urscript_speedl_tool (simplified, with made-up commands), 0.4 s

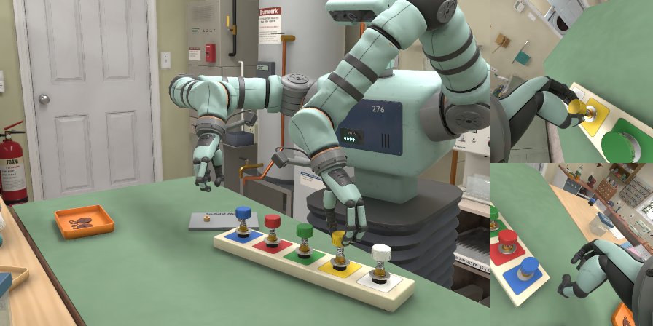R -63 284 943, 17 98 -8, -43 0 -90, 15, tips 14 20 91, 14 59 92, 5 37 62. L 166 317 784, 0 100 0, -55 0 84, 21, tips 12 -20 104, 20 -54 106, 5 -54 105. Base. Camera 1263, 0 23 97, 100 0 0

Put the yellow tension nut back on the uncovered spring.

right: speedl(in_tool([0.001, 0.000, 0.000, 0.00, 0.00, 0.00]), a=5)
right: rq_move(206)
right: set_thumb([0.000, 0.000, 0.000])
right: set_index([0.000, 0.000, 0.000])
right: set_middle([0.000, 0.000, 0.000])
left: speedl(in_tool([-0.002, 0.000, 0.002, -0.02, -0.01, 2.00]), a=5)
left: rq_move(236)
left: set_thumb([0.000, 0.000, 0.000])
left: set_index([0.000, 0.000, 0.000])
left: set_middle([0.000, 0.000, 0.000])
set_base([0.000, 0.000, 0.000])
